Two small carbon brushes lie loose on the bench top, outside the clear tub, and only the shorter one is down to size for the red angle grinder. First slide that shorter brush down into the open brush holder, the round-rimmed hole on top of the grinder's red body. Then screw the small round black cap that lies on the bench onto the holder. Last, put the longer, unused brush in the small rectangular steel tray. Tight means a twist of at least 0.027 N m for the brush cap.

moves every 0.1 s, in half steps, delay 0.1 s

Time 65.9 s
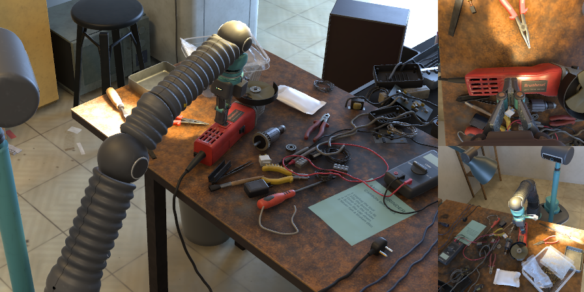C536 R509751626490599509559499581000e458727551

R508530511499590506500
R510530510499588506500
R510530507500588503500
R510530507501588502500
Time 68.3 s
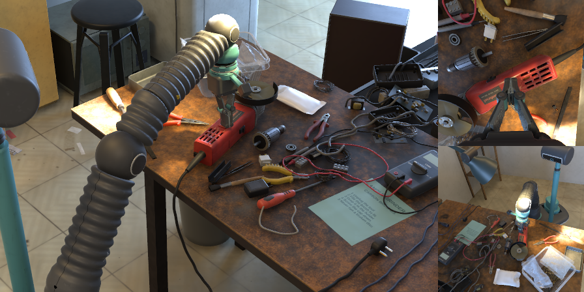C536 R513751622508599489416500446000e456729555

hold
R502496499
hold
R500500500
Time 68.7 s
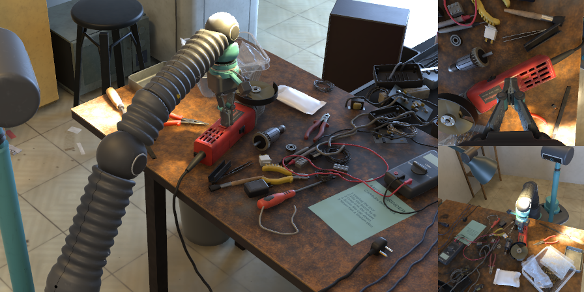C536 R513750622508599488416500446000e457729556

R500500500500492500500
R502500503500454500500
R506500505500410500500
R505498506500390500500
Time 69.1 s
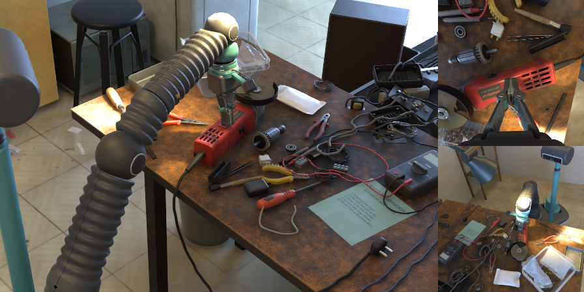C536 R513750623510599490431500428000e456729555

R503500508500386500500
R502500509500386500500
R500500510500386500500
R497500510500386500500
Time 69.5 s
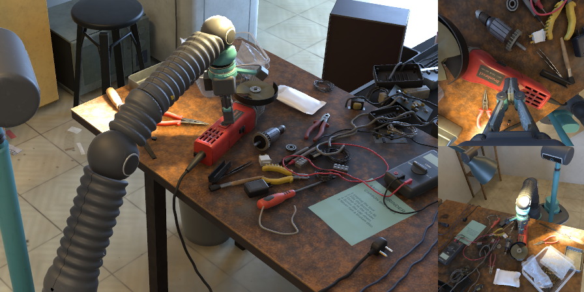C536 R514750625514599501508500400000e453725551

R496500508500384500500
R494498505500384500500
R492500506500386500500
R491500504500386500500
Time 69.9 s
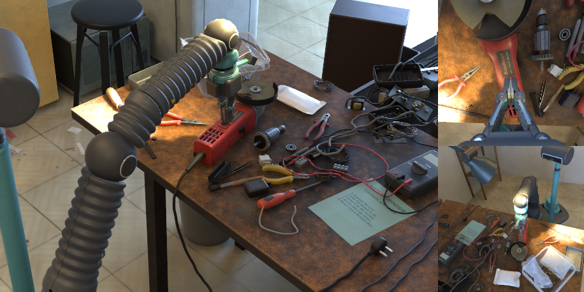C536 R513750626508599511581500441000e452724547

R491500502500386500500
R492500499500386500500
R492502499500384500500
R490500497500384500500
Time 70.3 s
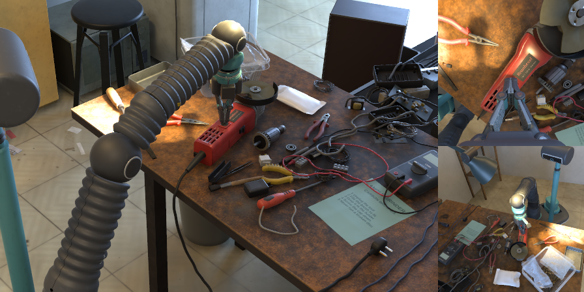C536 R511750627496599513595500532000e456725549

R491500494500386500500
R494500492500386500500
R497502492500394500500
R499506496500432500500
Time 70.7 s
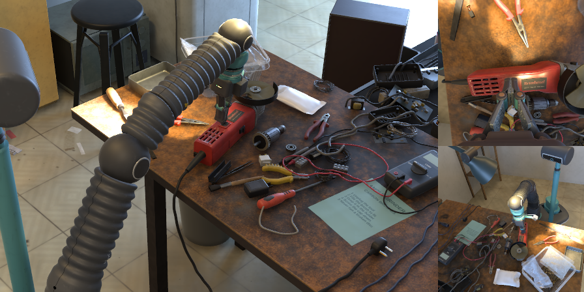C536 R509750625488599507549500587000e459728552

R499510498500474500500
R500514500
R500518503
R500526503
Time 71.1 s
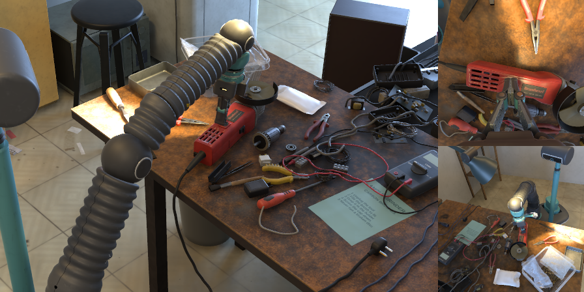C536 R509751625487599505529499596000e460729553

R501534504498508501500
R503534508498536504500
R504534512498568504500
R507534512498584504500
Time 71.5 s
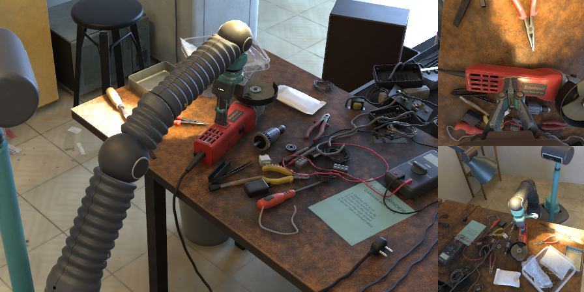C536 R509751625489599507546499589000e459728552

R507534512501588504500
R508534511501588504500
R510534510501588504500
R510534510498588504500
